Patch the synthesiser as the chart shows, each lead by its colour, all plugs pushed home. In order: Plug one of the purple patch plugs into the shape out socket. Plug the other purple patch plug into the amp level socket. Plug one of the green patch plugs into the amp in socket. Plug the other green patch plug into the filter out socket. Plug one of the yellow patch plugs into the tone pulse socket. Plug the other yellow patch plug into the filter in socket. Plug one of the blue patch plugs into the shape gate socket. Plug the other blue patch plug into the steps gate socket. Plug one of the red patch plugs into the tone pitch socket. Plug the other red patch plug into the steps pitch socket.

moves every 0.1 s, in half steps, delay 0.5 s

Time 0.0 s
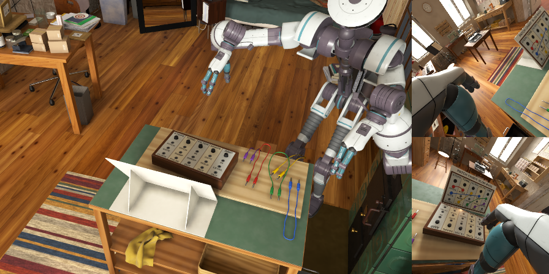C541 R525731609500600500433501426119t521486652i530630654m506630655e532733728 L634721478500600500567500574119t521514652i530370654m506370654e713757520

hold
R500494500e500490502 L500494500
R500480500e499470508 L500478500e504478499
R500462502498500502500e502448512 L502460502498500502500e508460501
R502448502e502438512 L502446502e509448503
R502436502e503432508 L502436502e504438501
R500440502498500500500e505436505 L502440502e505438503
R500450500e508444509 L500452502498500500500e510446509
R500454500e508444509 L500454500e510448510
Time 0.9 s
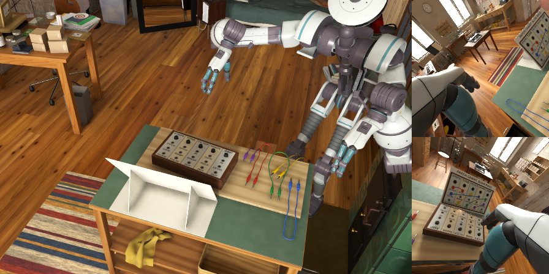C541 R525728608500600500433500426119t521486652i530630654m506630655e532730729 L633717478500600500567500574119t521514652i530370654m506370654e713755520

R500454500e510444509 L500452500e510446510
R502458502e510446510 L502458500e511448514
R502460500e512446510 L500460502e513448516
R500460500e514444510 L500462502e513448518
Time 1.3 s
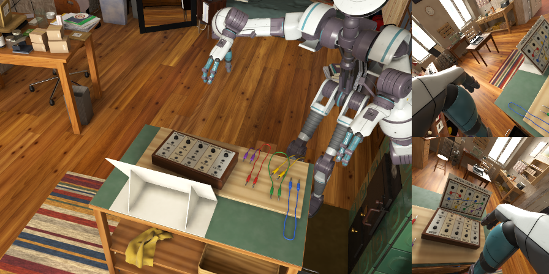C541 R525716609499600499433499426119t521486652i530630654m506630655e533716730 L634704479499600500567501574119t521514652i530370654m506370654e715742521

R500466500e516446511 L500466498e514450520
R498480498e518452513 L497482496502500500500e514458524
R497500496502500498500e514468510 L497502496504500497500e514474522
R498512498 L497516496
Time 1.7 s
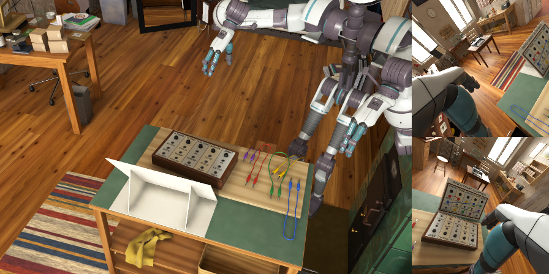C541 R525706609499600499433499426119t521486652i530630654m506630655e535704732 L634695479499600499567502574119t521514652i530370654m506370654e717731523

hold
R502498500
hold
hold
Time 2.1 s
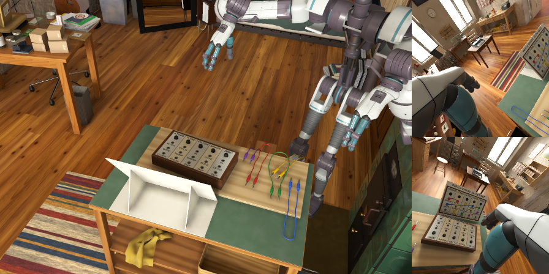C541 R525699609499600499433499426119t521486652i530630654m506630655e538693734 L634688479499600500567501574119t521514652i530370654m506370654e719720527

L504498499
B500497502
B500493504
B500489507
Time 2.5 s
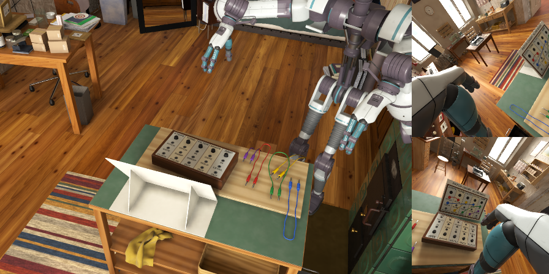C541 R524702609500600500433500426119t521486652i530630654m506630655e539692734 L633691478500600501567499574119t521514652i530370654m506370654e720720529

B500485509
R501496504500500500500 B500481511
B501478512
R496502501 B501475514
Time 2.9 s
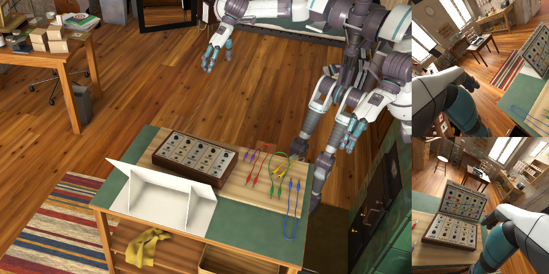C541 R524702608500600500433500426119t521486652i530630654m506630655e539692735 L633691478500600500567500574119t521514652i530370654m506370654e720720529

B501472516
B501469518
B501467520
B501465521
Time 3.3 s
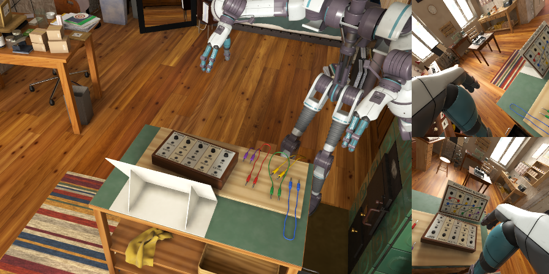C541 R522701608500600500435500424119t521486652i530630654m506630655e533692734 L635691481500600500565500576119t521514652i530370654m506370654e720720534

B501463522
L498500500 B502462522
B502461523
B502461523
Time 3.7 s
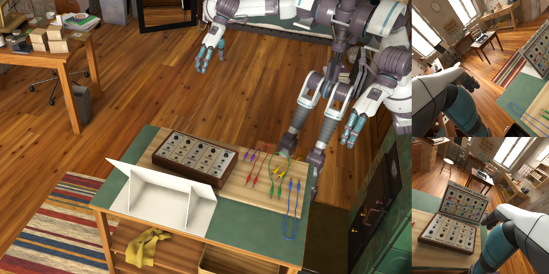C541 R516701607500600500439500421119t521486652i530630654m506630655e521692734 L635691486500600500561500579119t521514652i530370654m506370654e717720542

B501461524
B501461524
B501461523
B501462522
